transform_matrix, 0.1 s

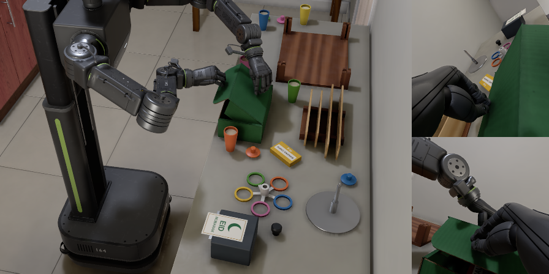R 472 10 154, 57 53 -64, 77 -7 63, 0, tips 12 36 105, 18 43 106, 3 42 105, -10 40 101, -23 44 92. L 601 -10 126, 9 -25 -96, -49 83 -26, 0, tips 11 -35 104, 19 -41 105, 4 -41 105, -10 -42 102, -23 -44 92. Base. Camera 664 -1465 1257, -12 72 -68, 99 16 0
right matrix: -0.291 0.771 0.566 0.472 0.848 -0.066 0.526 0.010 0.443 0.633 -0.635 0.154; gripper: 0.000; thumb: 0.012 0.036 0.105; index: 0.018 0.043 0.106; middle: 0.003 0.042 0.105; ring: -0.010 0.040 0.101; little: -0.023 0.044 0.092
left matrix: -0.867 -0.490 0.090 0.601 -0.495 0.832 -0.250 -0.010 0.048 -0.262 -0.964 0.126; gripper: 0.000; thumb: 0.011 -0.035 0.104; index: 0.019 -0.041 0.105; middle: 0.004 -0.041 0.105; ring: -0.010 -0.042 0.102; little: -0.023 -0.044 0.092
base: 0.000 0.000 0.000

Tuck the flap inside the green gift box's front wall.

right matrix: -0.361 0.653 0.666 0.484 0.855 -0.054 0.516 0.009 0.373 0.755 -0.539 0.135; thumb: 0.013 0.039 0.104; index: 0.018 0.040 0.105; middle: 0.003 0.041 0.105; ring: -0.011 0.042 0.102
left matrix: -0.867 -0.490 0.088 0.600 -0.495 0.832 -0.250 -0.011 0.050 -0.261 -0.964 0.124; thumb: 0.012 -0.038 0.103; middle: 0.004 -0.040 0.104; ring: -0.010 -0.043 0.102; little: -0.023 -0.045 0.092
